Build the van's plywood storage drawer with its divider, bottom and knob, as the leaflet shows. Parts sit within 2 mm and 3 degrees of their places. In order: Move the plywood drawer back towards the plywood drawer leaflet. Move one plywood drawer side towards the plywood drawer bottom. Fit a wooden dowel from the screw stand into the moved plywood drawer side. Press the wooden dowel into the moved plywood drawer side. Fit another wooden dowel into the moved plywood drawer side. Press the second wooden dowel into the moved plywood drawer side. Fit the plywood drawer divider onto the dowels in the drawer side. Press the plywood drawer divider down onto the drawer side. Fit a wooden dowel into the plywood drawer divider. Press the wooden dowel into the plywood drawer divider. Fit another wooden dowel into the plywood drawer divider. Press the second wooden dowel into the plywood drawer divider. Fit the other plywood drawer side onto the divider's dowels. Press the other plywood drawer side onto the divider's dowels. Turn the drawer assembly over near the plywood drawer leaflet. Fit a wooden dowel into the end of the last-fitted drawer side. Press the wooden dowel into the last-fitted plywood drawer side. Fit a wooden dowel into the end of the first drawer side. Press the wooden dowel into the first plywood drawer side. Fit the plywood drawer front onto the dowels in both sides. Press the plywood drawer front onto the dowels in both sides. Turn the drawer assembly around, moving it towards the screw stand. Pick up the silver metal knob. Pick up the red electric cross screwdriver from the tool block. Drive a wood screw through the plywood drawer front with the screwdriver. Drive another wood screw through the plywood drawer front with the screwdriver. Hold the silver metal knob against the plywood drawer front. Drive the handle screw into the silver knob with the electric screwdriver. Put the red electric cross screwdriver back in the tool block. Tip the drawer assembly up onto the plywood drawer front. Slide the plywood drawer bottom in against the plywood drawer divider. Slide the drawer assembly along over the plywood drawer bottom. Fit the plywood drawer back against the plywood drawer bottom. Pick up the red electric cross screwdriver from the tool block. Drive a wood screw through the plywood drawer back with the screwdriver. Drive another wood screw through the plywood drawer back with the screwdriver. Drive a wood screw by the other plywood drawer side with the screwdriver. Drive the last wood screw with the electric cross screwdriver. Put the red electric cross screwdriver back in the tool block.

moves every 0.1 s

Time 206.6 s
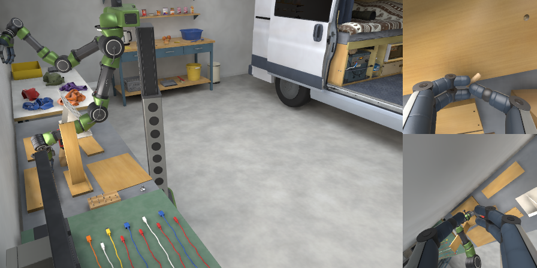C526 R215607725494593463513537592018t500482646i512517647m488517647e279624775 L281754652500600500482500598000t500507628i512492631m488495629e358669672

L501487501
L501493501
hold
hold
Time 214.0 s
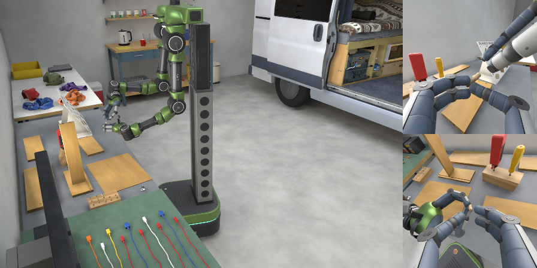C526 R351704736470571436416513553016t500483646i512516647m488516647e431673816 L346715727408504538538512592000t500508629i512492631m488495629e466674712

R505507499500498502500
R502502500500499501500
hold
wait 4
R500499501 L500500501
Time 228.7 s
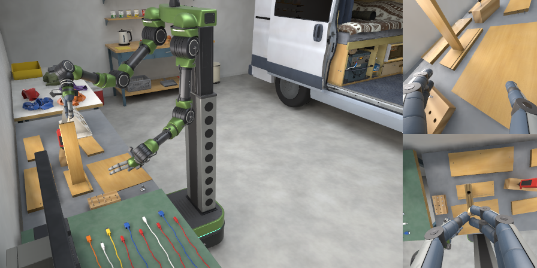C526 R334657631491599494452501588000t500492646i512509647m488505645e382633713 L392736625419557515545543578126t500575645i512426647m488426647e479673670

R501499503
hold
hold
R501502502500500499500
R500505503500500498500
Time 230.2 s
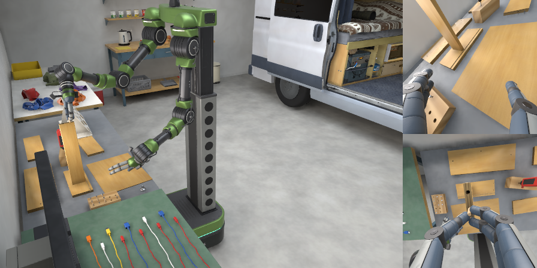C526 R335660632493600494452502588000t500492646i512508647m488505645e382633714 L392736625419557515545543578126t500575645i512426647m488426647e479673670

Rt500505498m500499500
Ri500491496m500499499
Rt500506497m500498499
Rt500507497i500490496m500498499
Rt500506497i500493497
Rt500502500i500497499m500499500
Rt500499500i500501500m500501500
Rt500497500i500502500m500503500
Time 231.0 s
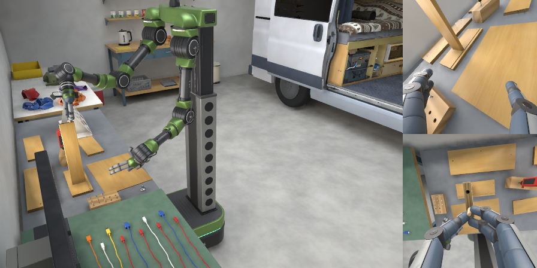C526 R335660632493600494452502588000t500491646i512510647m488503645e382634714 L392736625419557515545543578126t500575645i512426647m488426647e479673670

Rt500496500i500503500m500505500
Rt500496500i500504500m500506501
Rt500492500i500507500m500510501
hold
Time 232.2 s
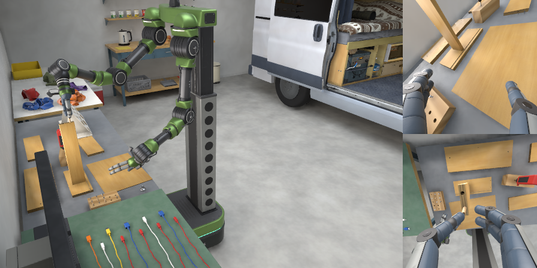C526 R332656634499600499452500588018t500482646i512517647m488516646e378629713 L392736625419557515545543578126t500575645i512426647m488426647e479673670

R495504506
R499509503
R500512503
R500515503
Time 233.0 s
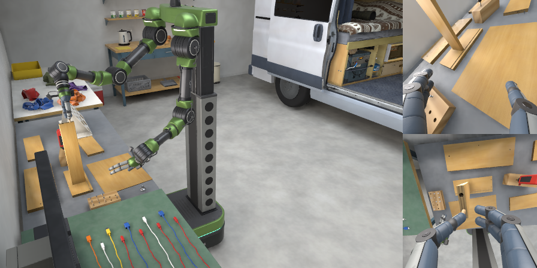C526 R331659634500600498452502587015t500484643i512517647m488516646e377628713 L392736625419557515545543578126t500575645i512426647m488426647e478673670

R499524504
R499523504t500495503
Rt500494504
Rt500493505
Rt500492505
Rt500490506
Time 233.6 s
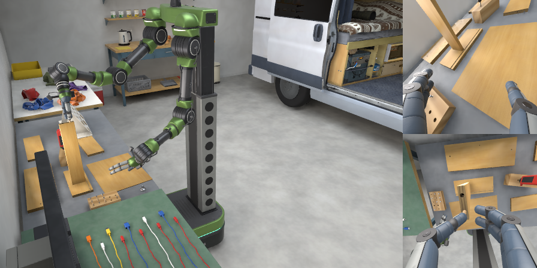C526 R331660634500600497451503587014t500486643i512517647m488516646e377628713 L392736625419556515545543578126t500575645i512426647m488426647e478673670

hold
Rt500489506
Rt500489506
hold
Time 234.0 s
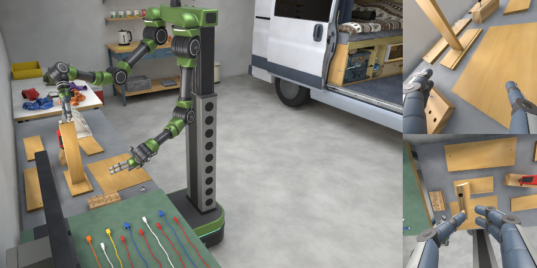C526 R331660634500600496451503587016t500484645i512517647m488516646e377628713 L392736625419556515545544578126t500575645i512426647m488426647e478673670

Rt500489505
R499522504
R499524504t500489504
R499525504
R499526503t500489504
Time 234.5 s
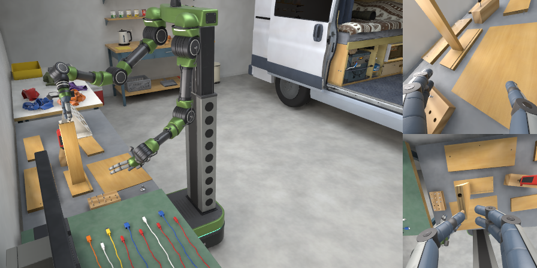C526 R331660634500600496452503587017t500482646i512517647m488516646e377628714 L393736625419556515545544578126t500575645i512426647m488426647e478673670

R499527503
Rt500489504
hold
hold
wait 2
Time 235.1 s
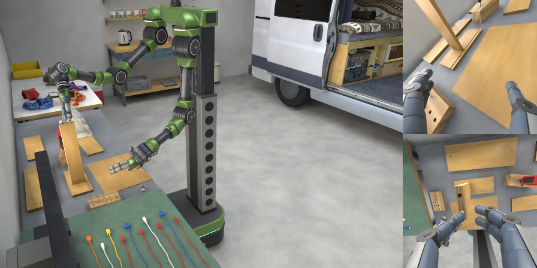C526 R331660634500600496451504587017t500482646i512517647m488516646e377629714 L393736626419556515545544578126t500575645i512426647m488426647e478673670

R500516503 L497498495503494498500t500494500i500506500m500506500
R500507503 L496495490506487495500t500488500i500512500m500512500
R500495503t500489504 L494492484510479493500t500488500i500512500m500512500
R500484502t500491503 L494491481512474491500t500489500i500511500m500511500
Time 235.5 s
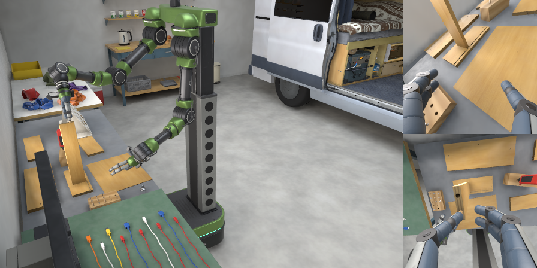C526 R331660635501600497452503587020t500479647i512517647m488516646e377628713 L392735623420559510539539584115t500567646i512435647m488435647e479673670

R501477501t500494502 L495491480514471491500t500489500i500511500m500511500
R503475501t500503498 L496492480514469490500t500489500i500511500m500511500
R504483503t500508497 L496494480514469490500t500489500i500511500m500511500
Rt500509496 L495496480514469490500t500489500i500511500m500511500
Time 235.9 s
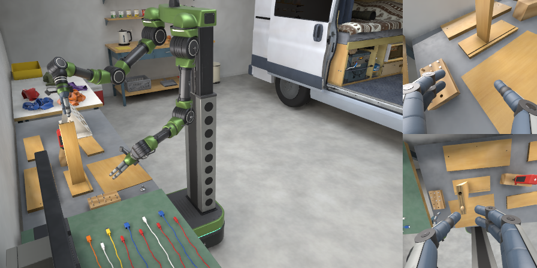C526 R331654635500600500452500588025t500475648i512517647m488516646e376626712 L389733615427568493510520597088t500553646i512448647m488448647e479673670

Rt500506498 L494497479515469491500t500489500i500511500m500511500
L493498478515469490500t500489500i500511500m500512500
L493499477515469490500t500489500i500512500m500512500
L494500478514469490500t500488500i500512500m500512500
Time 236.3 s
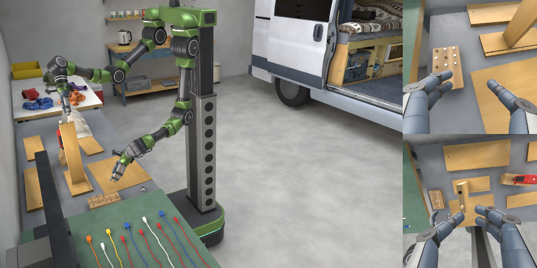C526 R331652635500600500452500588018t500482646i512517647m488516646e376626712 L388732607441578481474503596062t500540646i512461647m488461647e477673668

L494501478514469490500t500488500i500512500m500512500
L494502479514469490500t500487500i500513500m500513500
L494503478514469490500t500487500i500513500m500513500
L493503478514469490500t500497499i500502499m500502499
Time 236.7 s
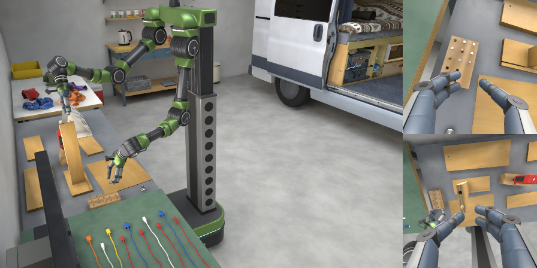C526 R331652635500600500452500588017t500482646i512517647m488516646e376626712 L386733598460589477440493579033t500525646i512475647m488476647e472672663

L493504477514469490500t500494498i500505498m500505498
L493505477514469490500t500499500i500501500m500501500
L494506477514469490500t500495500i500504500m500504500
L494507477514469490500t500495499i500504500m500504500
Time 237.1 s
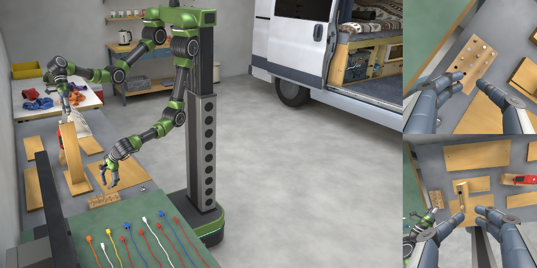C526 R331652635500600500452500588017t500482646i512517647m488516646e376626712 L383735589482597483411491545021t500519645i512481646m488481646e465669655

L494509478514470490500t500498500i500503500m500502500
L494510478513471491500t500499500i500501500m500501500
L495510482511476493500t500496499i500503499m500503499
L497508487508482494500t500500501i500501500m500501500
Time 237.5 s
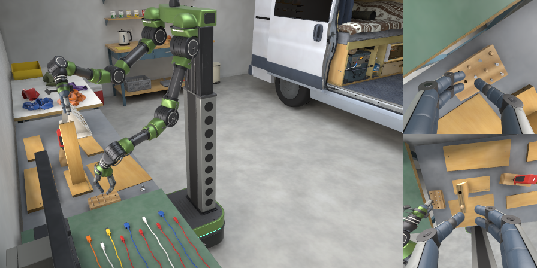C526 R331652635500600500452500588017t500482646i512517647m488516646e376626712 L382739581497600496401497511015t500516645i512484646m488484646e456664645

L499505494504490496500t500497499i500503499m500503499
L500501498501495498500t500502501i500499501m500499501
Li500499501
L500499501m500499501
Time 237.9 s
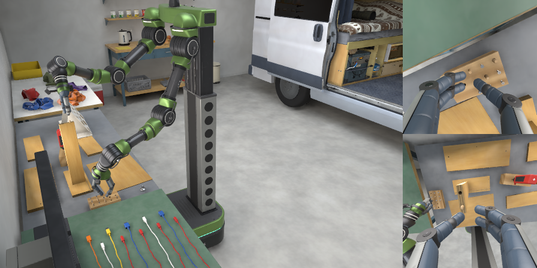C526 R331652635500600500452500588017t500482646i512517647m488516646e376626712 L381741579500600500400500502013t500515645i512485646m488485646e454662643

hold
Lt500501500
hold
hold
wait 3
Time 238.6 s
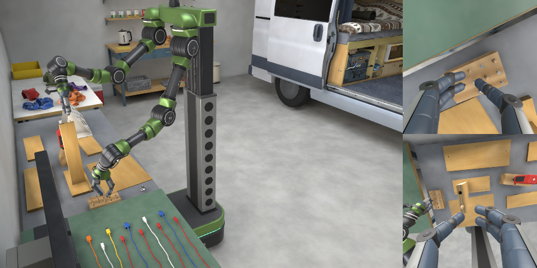C526 R331652635500600500452500588017t500482646i512517647m488516646e376626712 L381741579500600500400500501016t500517645i512484647m488484647e454662642

L501498502
hold
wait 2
L501507502
L502514502501500500500
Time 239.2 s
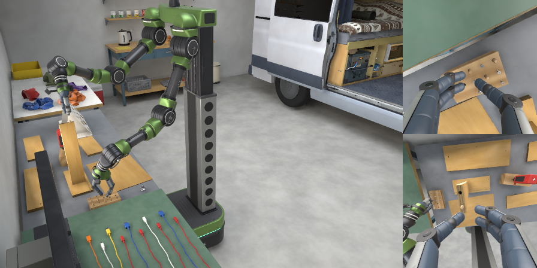C526 R331652635500600500452500588017t500482646i512517647m488516646e376626712 L381741579500600499400500501016t500517645i512484647m488484647e454662643

L502517501
L501516501
L501514501
L501511501
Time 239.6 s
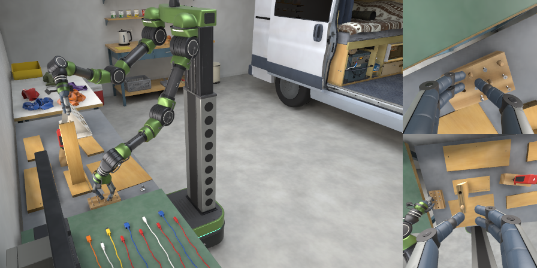C526 R331652635500600500452500588017t500482646i512517647m488516646e376626712 L381748579500600501400500502016t500517645i512484647m488484647e452661640

hold
L501502502
hold
hold
hold
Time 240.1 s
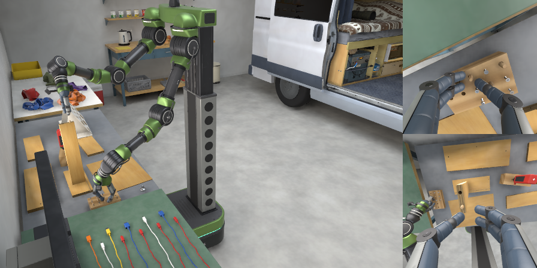C526 R331652635500600500452500588017t500482646i512517647m488516646e376626712 L382749579500600500400500501016t500517645i512484647m488484647e451660640

hold
hold
Lt500496500i500505500m500504500
Lm500505500
Lt500495500i500505500m500505500
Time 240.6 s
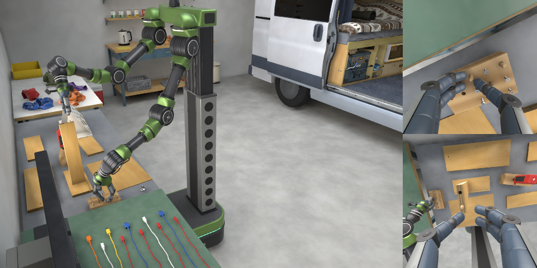C526 R331652635500600500452500588017t500482646i512517647m488516646e376626712 L382749579500600500400500501013t500516645i512486647m488486647e451660640

Lt500495500i500505500m500505500
Lt500495500i500505500m500505500
Lt500495500i500505500m500505500
Lt500495500i500506500m500505500
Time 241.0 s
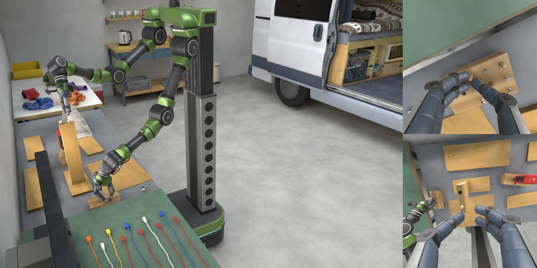C526 R331652635500600500452500588017t500482646i512517647m488516646e376626712 L382749579500600500400500501001t500510646i512490647m488492647e452660640

Lt500499499i500503499m500501499
Lt500496497i500505497m500502498
Lt500493496i500507496m500504497
R499499503 L499499501
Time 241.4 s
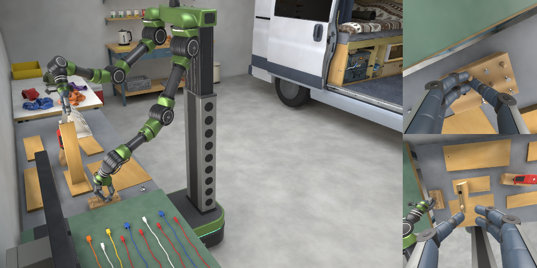C526 R331652635500600500452500588017t500482646i512517647m488516646e376626712 L382749579501600500400501501000t500508644i512490647m488496645e451660640

R495499511499502501500 L499494501500500501500i500508497
R489498522498504502500 L500488501t500495498
R481498536497506503500 L500483501t500498499i500506498m500500501
R474496548496508504500 L500479502t500500501i500505498m500498501
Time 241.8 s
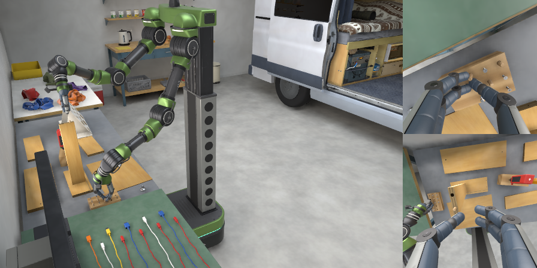C526 R327652641498600498455501589017t500482646i512517647m488516646e376630716 L381747579500600501400500501000t500507644i512491647m488496645e453661641

R468496558495509505500 L499471503500501500500
R465496563495510506500 L497463506500503500500t500499500i500504499m500499500
R464496565494511507500 L491450510500505500500t500497499i500504499
R464496565494511507500 L485440514500508500500
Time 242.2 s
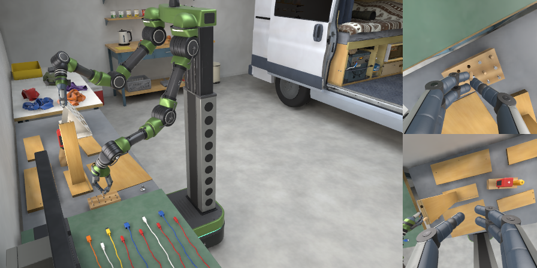C526 R315651661490599492466504594017t500482646i512517647m488516646e373639729 L380735580499600500400499504000t500509645i512491647m488495645e454663644

R467497560495510506500 L481434518500511500500t500496498i500505498m500501500
R470497553496508505500 L478432521500512500500t500496498i500506498m500502500
R477497541497507504500 L476432523500514499500t500495497m500503499
R484498529498505503500 L474433525500515499500t500495498i500507497
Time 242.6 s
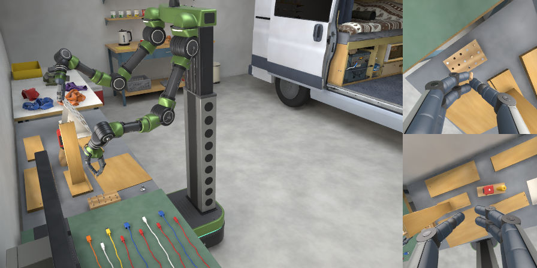C526 R304650680483598487476508597017t500482646i512517647m488516646e372645740 L372711587500600500402500518000t500507645i512491647m488496645e452662645

R492498516 L472434526501516500500t500494498i500508497m500503499
L471436527501517500500m500503499
L470437528501517500500i500509497
L469438530500518500500
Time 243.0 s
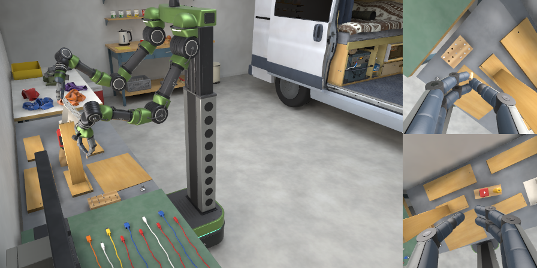C526 R301650684481597487478509597017t500482646i512517647m488516646e371645742 L362689596500600500407500538000t500507645i512491647m488497645e443657643

R501500501 L467439532500519500500
L465441533500520500500t500496499i500507497m500501500
L462444536501522500500t500498500i500506498m500499501
L460447537501523500500t500498499m500499500
